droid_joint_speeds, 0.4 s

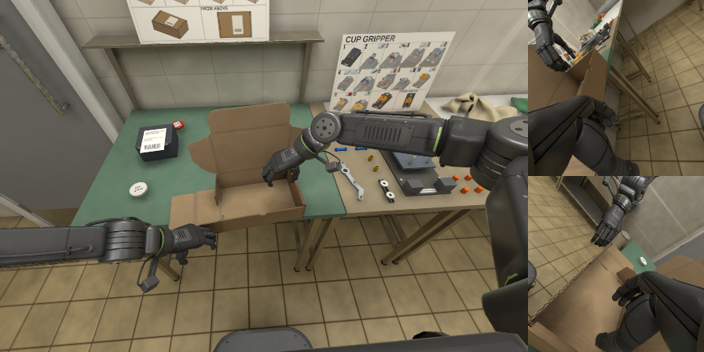R joints 87 41 -104 95 115 -46 -57, 500 -81 953, 7 1 -100, -9 100 0, 49, tips 13 9 104, 17 70 105, 3 70 105, -11 70 102, -23 72 92. L joints 86 64 -127 133 37 -29 32, 343 146 877, 0 0 -100, -50 87 0, 61, tips 13 -3 104, 18 -76 105, 3 -76 105, -10 -77 102, -23 -78 91. Torso joints 770. Base. Camera 130 -5 1435, 63 -5 -77, -7 -100 0

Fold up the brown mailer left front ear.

[-0.10, -0.21, -0.05, -0.23, 0.05, 0.06, 0.04, 0.26, 0.000, -0.013, 0.000, 0.000, 0.013, 0.000, 0.000, 0.013, 0.000, 0.000, 0.013, 0.000, -0.001, 0.014, -0.003, -0.02, -0.01, 0.00, -0.01, -0.02, 0.00, 0.01, 0.24, 0.000, 0.000, 0.000, 0.000, 0.000, 0.000, 0.000, 0.000, 0.000, 0.000, 0.000, 0.000, 0.000, 0.000, 0.000, 0.004, 0.000, 0.000, 0.000]
